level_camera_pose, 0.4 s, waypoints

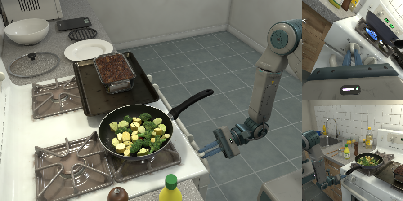R 174 764 661, -91 23 -35, -41 -67 62, 10. Camera 1645, -1 62 79, 100 2 0
R543691415409523465459433562010

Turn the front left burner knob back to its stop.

R543690415409524465462492592000
